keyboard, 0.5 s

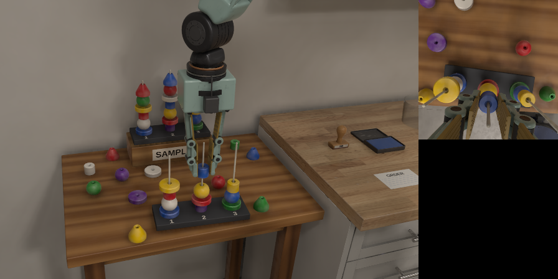R 10 560 903, 1 100 -1, 97 -1 25, 31. Base. Camera 720, 2 47 88, 100 -5 0

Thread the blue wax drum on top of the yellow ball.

> f25 s1 z11
